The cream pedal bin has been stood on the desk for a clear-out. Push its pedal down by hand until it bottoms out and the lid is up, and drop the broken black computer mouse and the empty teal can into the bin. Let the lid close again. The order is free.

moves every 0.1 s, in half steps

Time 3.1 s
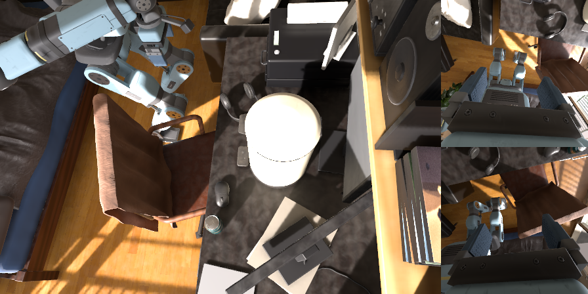C566 R436658395500600500489500401094e343623361 L465648510500600500489500401094e443617606

R500500500500500500496
R499506502499500497500
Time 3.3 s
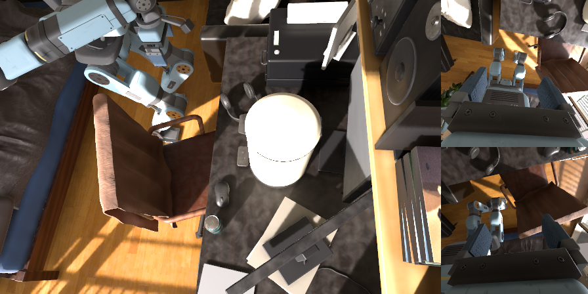C566 R436658395500600500489500401090e343623361 L465648510500600500489500401094e443617606

R499514502498500495486
R497528503494498489500
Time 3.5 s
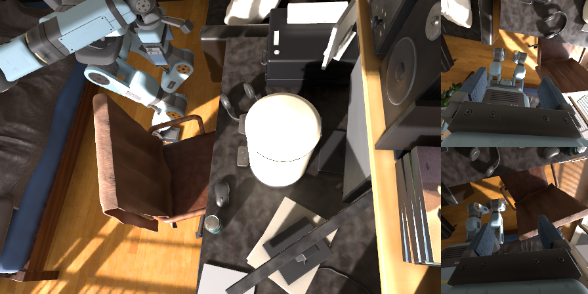C566 R436660395503600499490499401080e343624360 L466648510500600500489500401094e443617606

R495546506490496483482
R491564509489496475500
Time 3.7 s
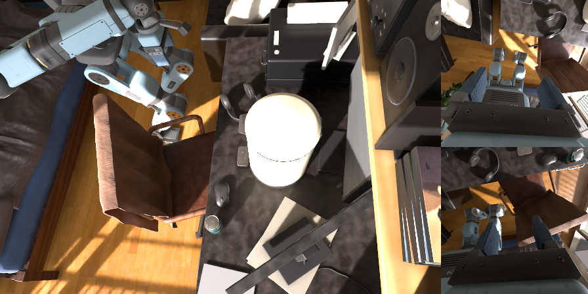C566 R436666396510599494491495401062e341628358 L466648510500600500490500401094e443617606

R491580509486494472479
R495588506483492468500
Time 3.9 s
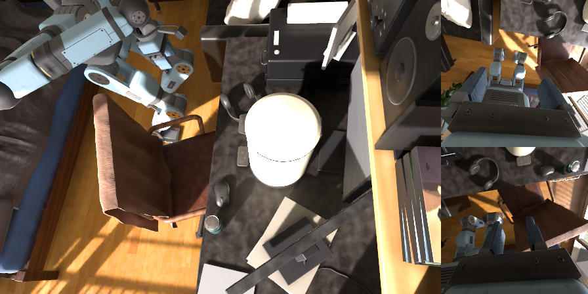C566 R435676397522597489493491401041e338636355 L465648510500600500490500401094e443617606

R499592506483492468477
R503596503483490470500
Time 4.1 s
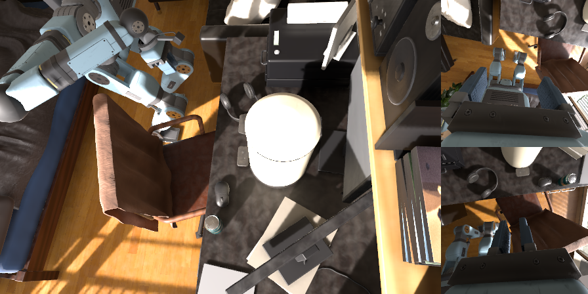C566 R435684397531594485494486401020e336646351 L465648510500600500490500401094e443617606

R507600499482488472480e493616473
R512600497482486477500e492580483
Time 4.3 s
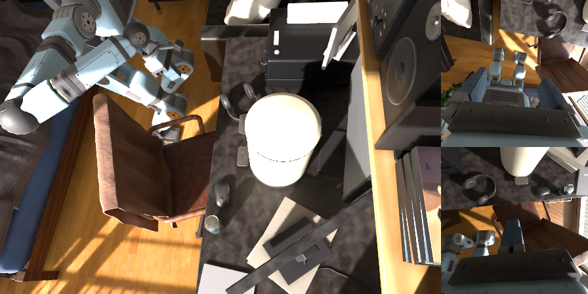C566 R435695397542589481497480402000e335659348 L465648510500600500490500401094e443617606

R517600492481484478500e491530496
R521598487481482483500e498514499
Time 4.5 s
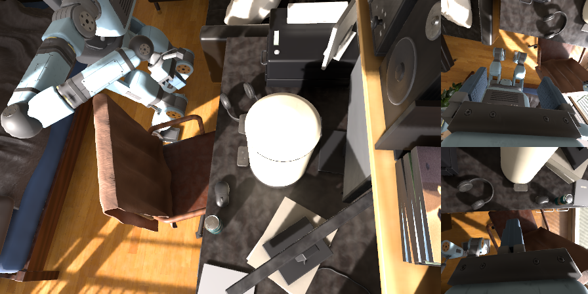C566 R438709396552582477502472404000e334663347 L465648509500600500490500401094e443617606

R528596482482482487500e509532495
R534596473482482492500
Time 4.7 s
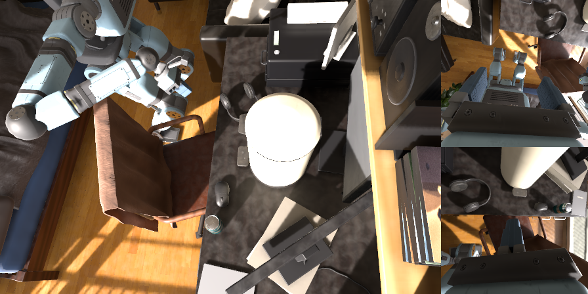C566 R441719394557578475507465407000e335666347 L465648510500600500490500401094e443617606

R538596469482482496500
R542592464482482501500
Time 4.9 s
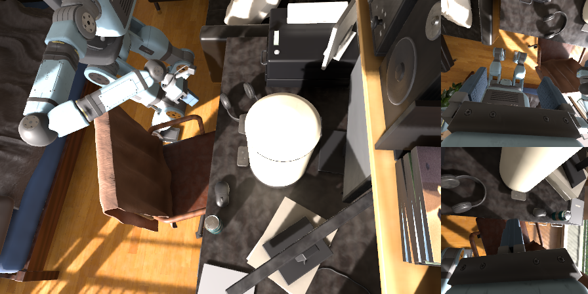C566 R446730391559576474514459410000e337676346 L466648509500600500489500401094e443617606

R546586461483482503500
R549584458483482508500
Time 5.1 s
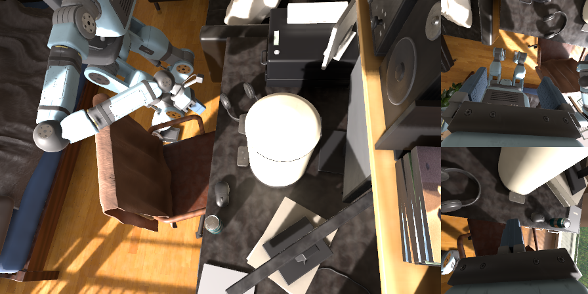C566 R450737388560576474519455413000e338689346 L465648509500600500490500401094e443617606

R552580457483480510500
R546568461484484511500
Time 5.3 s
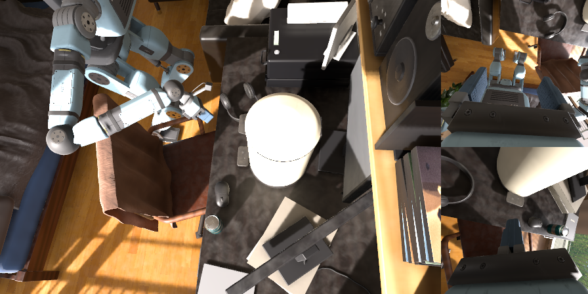C566 R457748382559576474529449419000e340700348 L466648510500600500490500401094e443617606

R533550471490488509500e522536510
R526536476493490506500e524496500
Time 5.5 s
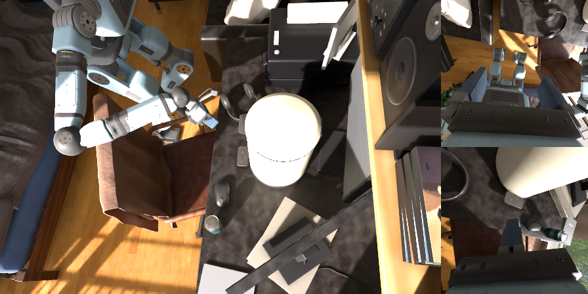C566 R459752380558577474533448421000e343705349 L466648509500600500489500401094e443617606

R524532480493492506500e532470492
R524532480493492506500e536464492
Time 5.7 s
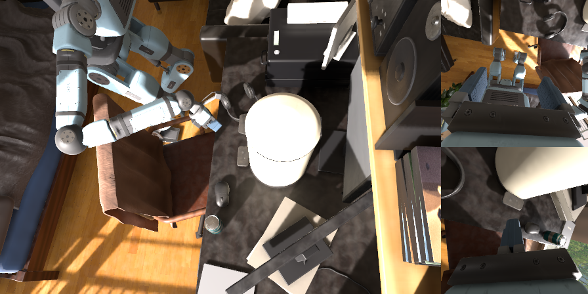C566 R463757378557578473538446424000e346703349 L465648510500600500490500401094e443617606

R522532479493492506500e536464494
R520532480494492504500e535466496
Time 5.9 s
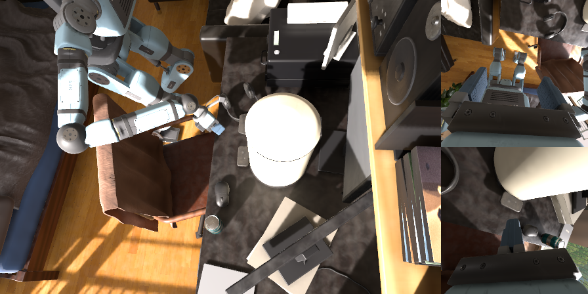C566 R465760375556578473541445427000e350699348 L466648510500600500490500401094e443617606

R519530482494492504500e536472498
R520532485493492506500e536472498
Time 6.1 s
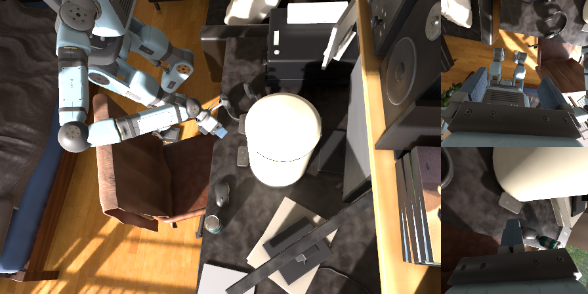C566 R468764373556578473544444430000e354695348 L465648510500600500490500401094e443617606

R521534483493492506500e541472501
R524536480493492506500e547472503
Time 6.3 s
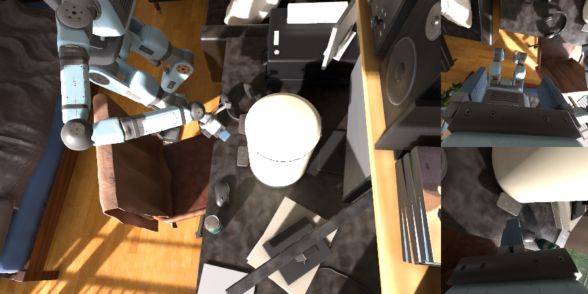C566 R469767372556578473546443432000e359692348 L465648510500600500490500401094e443617606

R525540478492490507500e552470506
R527542479492490507500e559470509
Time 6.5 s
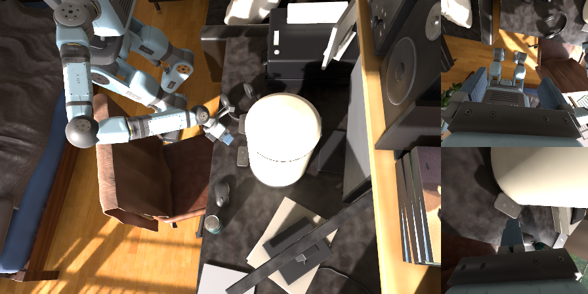C566 R473772369554579472551442436000e364689349 L465648510500600500490500401094e443617606

R528544477490490507500e560472512
R532548473490488509500e567474517
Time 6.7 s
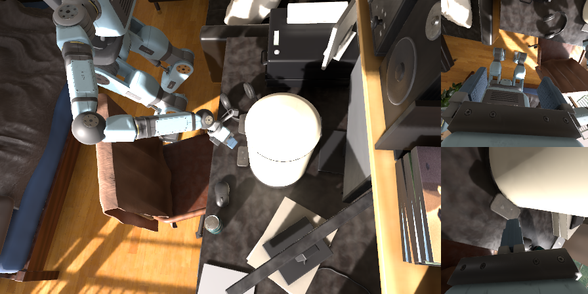C566 R477777366554579472555441441000e371686350 L466648510500600500490500401094e443617606

R532548473490488509500e573476522
R524536480493492506500e557486519
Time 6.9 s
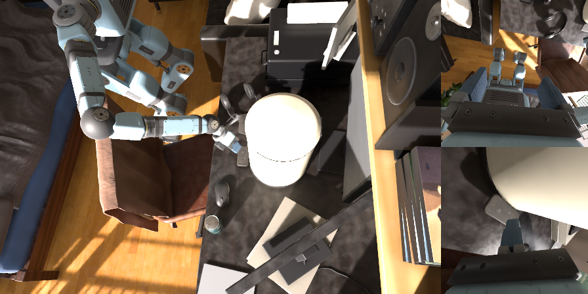C566 R480782363553580471560441445000e379684352 L466648510500600500490500401094e443617606

R512522488496494505500e532494512
R504508495
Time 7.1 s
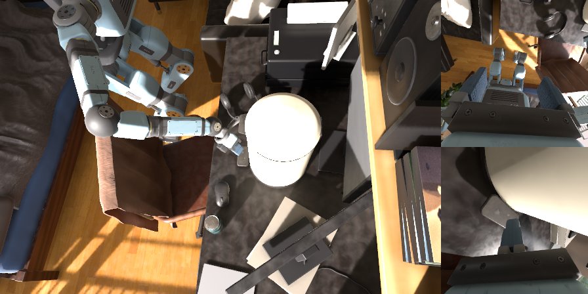C566 R481784362552580471561441447000e383683354 L466648510500600500489500401094e443617606

R499502497
hold
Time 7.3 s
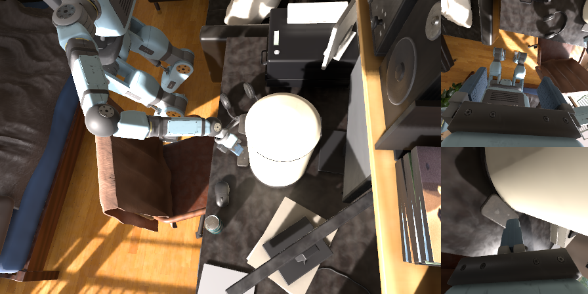C566 R481784362552580471561441447000e383683354 L465648510500600500490500401094e443617606

R500500500
R502502501
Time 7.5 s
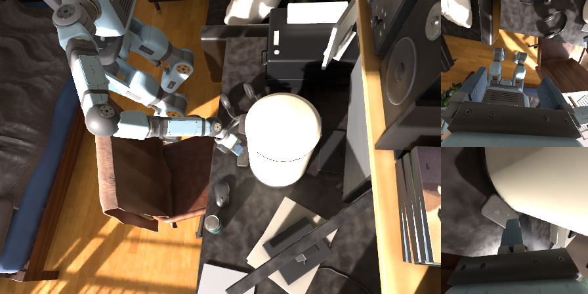C566 R481784362552580471561441447000e383683354 L466648510500600500490500401094e443617606

R504510500
R506522501
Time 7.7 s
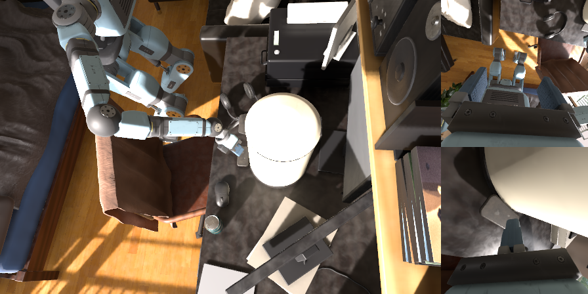C566 R482785362552580471561441447000e384683354 L465648510500600500490500401094e443617606

R511536500
R512544499
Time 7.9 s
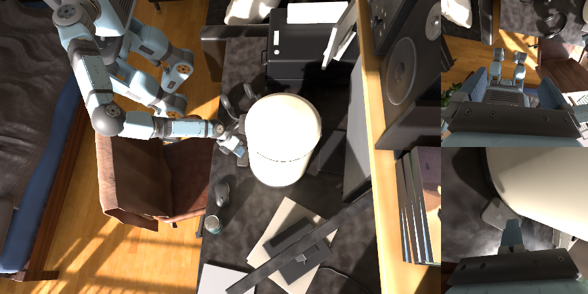C566 R483788362552580471561441447000e387685355 L465648510500600500490500401094e443617606

R509538500
R504528500
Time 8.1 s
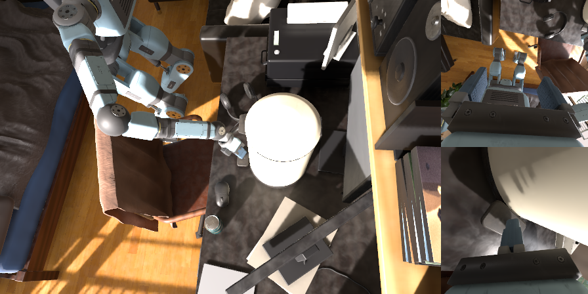C566 R484794362552580471561441447000e389688357 L466648509500600500489500401094e443617606

R501524498
R502524501
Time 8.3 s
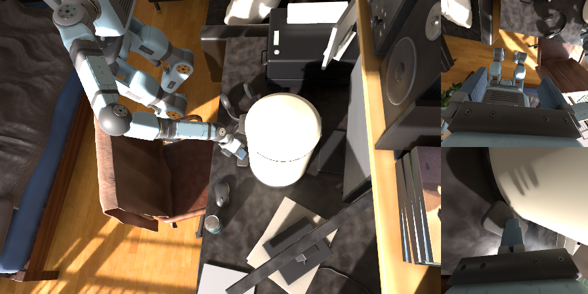C566 R484795361552580471561441447000e390689357 L465648510500600500490500401094e443617606

R502530501500500500500
R502538501
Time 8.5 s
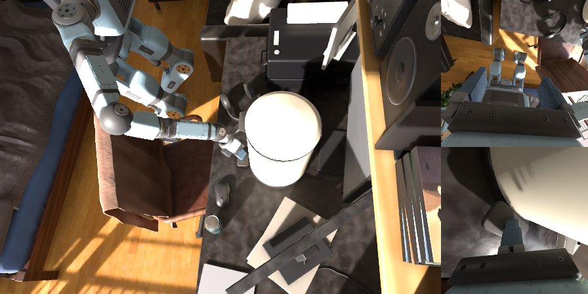C566 R484797361553580470561440448000e391690358 L465648510500600500489500401094e443617606

R502544501
R502546501
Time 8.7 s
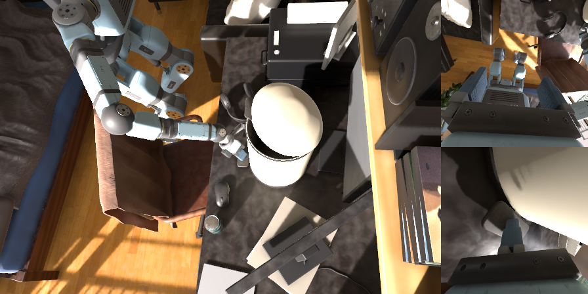C566 R484799361553579470561440448000e391692358 L465648510500600500490500401094e443617606

R502544501
R502540501
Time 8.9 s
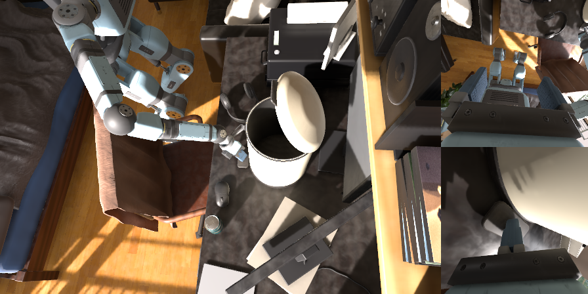C566 R484802361553580470561440448000e392693359 L465648510500600500490500401094e443617606

R502530501
hold
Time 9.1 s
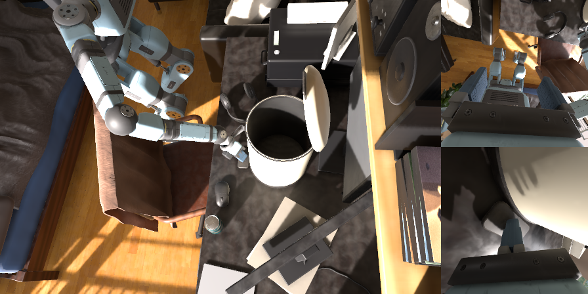C566 R484803361553580470561440448000e393694360 L465648510500600500490500401094e443617606

hold
hold
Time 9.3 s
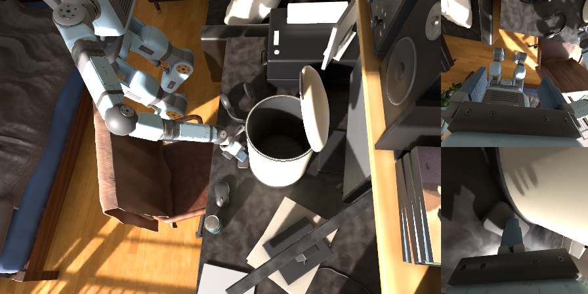C566 R484803361553580470561440448000e393694360 L465648510500600500490500401094e443617606

hold
R467428514502504495500
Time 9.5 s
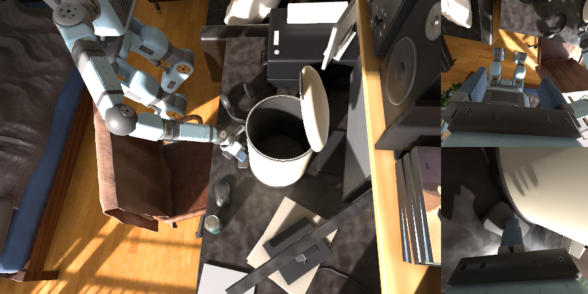C566 R483801362553580470561440448000e393694360 L465648510500600500489500401094e443617606

R439332523500506485500
R455252517500512465500e346416438
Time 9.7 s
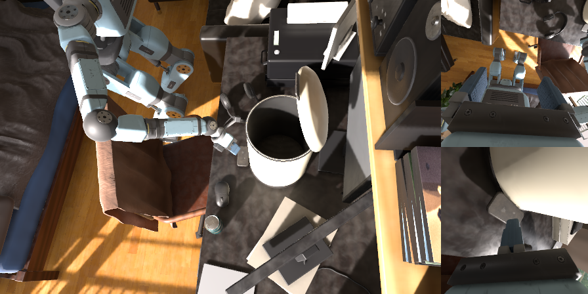C566 R478786364556577469556437446000e379686352 L466649509500600500490500401094e443617606

R488212508502516451500e353434456
R521206483504514443500e375460475
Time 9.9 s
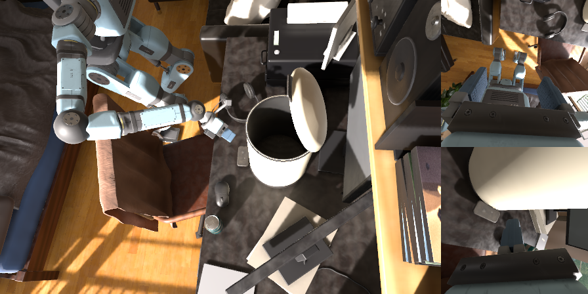C566 R477746365570562465536427442000e363679348 L465648510500600500490500401094e443617606

R553222460504512438500e422476489
R616238460505510439500e516470503
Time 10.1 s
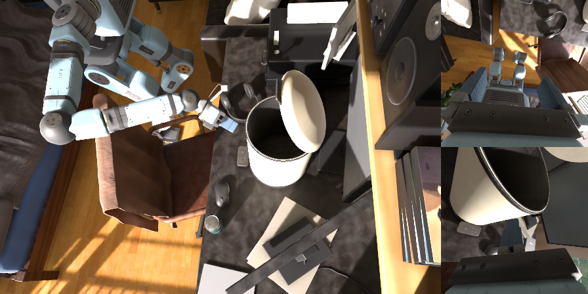C566 R481724361579550463521423440000e354676346 L465648510500600500490500401094e443617606

R670254473505506445500e597456517
R666314487503504460500
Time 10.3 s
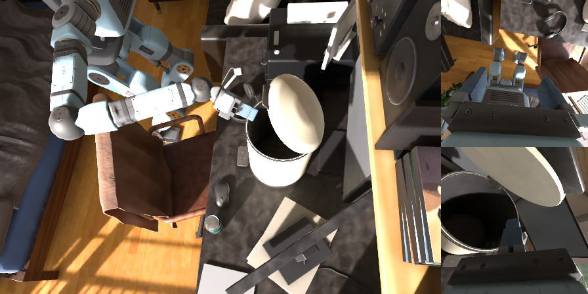C566 R499698357586533462503421438000e364671348 L465648509500600500489500401094e443617606

R636380491503502473500 L505502504
R615426488502500486500
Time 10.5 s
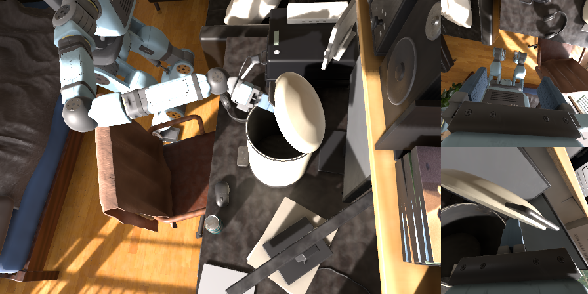C566 R514684356589525462495422437000e376668351 L466648510500600500489500401094e443617606

R606450488 L497500497
R599468489
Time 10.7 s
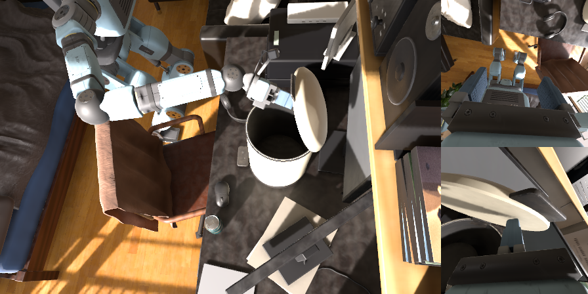C566 R529677355589523462493423437000e386665356 L465648509500600500490500401094e443617606

R594482491
R578492493e568484544
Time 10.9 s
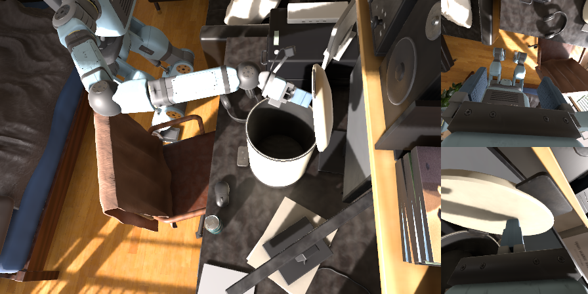C566 R539676354589523462493423437000e396664361 L465648510500600500490500401094e443617606

R559494496e555476540 L500500500
R537494495e535480529
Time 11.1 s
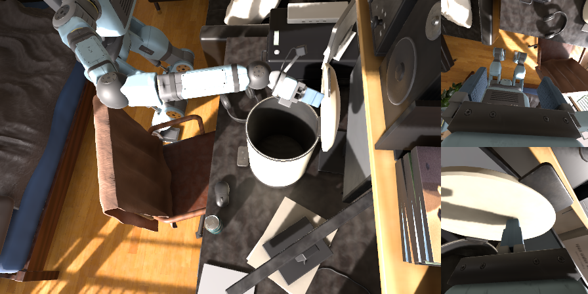C566 R545675353590523462493422437000e402661365 L465648509500600500489500401094e443617606

R521496498e519488517
R507498499e506492507
